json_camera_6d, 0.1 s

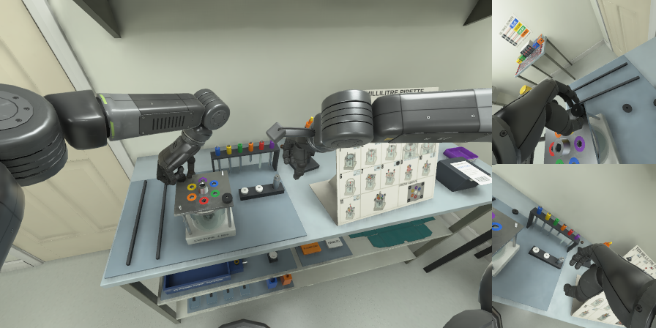R 121 8 501, -1 73 68, -13 -68 72, 40, tips 15 19 124, 24 74 125, 7 74 125, -10 40 66, -21 39 60. L -186 36 553, -1 73 68, 93 -25 28, 31, tips 15 -24 124, 24 -70 126, 6 -70 125, -10 -40 66, -22 -39 59. Base. Head -13 41. Camera 1401, 1 -73 -68
{"right": {"position": [0.121, 0.008, 0.501], "rotation": [-0.992, 0.084, -0.098, -0.129, -0.678, 0.723], "gripper": 0.040, "thumb": [0.015, 0.019, 0.124], "index": [0.024, 0.074, 0.125], "middle": [0.007, 0.074, 0.125], "ring": [-0.010, 0.040, 0.066], "little": [-0.021, 0.039, 0.060]}, "left": {"position": [-0.186, 0.036, 0.553], "rotation": [-0.378, -0.634, 0.675, 0.926, -0.251, 0.283], "gripper": 0.031, "thumb": [0.015, -0.024, 0.124], "index": [0.024, -0.070, 0.126], "middle": [0.006, -0.070, 0.125], "ring": [-0.010, -0.040, 0.066], "little": [-0.022, -0.039, 0.059]}, "base": [0.000, 0.000, 0.000], "head": [-0.220, 0.721]}

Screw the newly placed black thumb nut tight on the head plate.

{"right": {"position": [0.121, 0.008, 0.501], "rotation": [-0.992, 0.085, -0.098, -0.129, -0.678, 0.723], "gripper": 0.041, "thumb": [0.015, 0.019, 0.124], "index": [0.024, 0.074, 0.125], "middle": [0.007, 0.075, 0.125], "ring": [-0.010, 0.040, 0.066], "little": [-0.021, 0.039, 0.060]}, "left": {"position": [-0.186, 0.036, 0.553], "rotation": [-0.488, -0.598, 0.636, 0.873, -0.326, 0.364], "gripper": 0.031, "thumb": [0.016, -0.024, 0.124], "index": [0.024, -0.070, 0.126], "middle": [0.006, -0.071, 0.126], "ring": [-0.010, -0.041, 0.065], "little": [-0.021, -0.039, 0.059]}, "base": [0.000, 0.000, 0.000], "head": [-0.217, 0.721]}
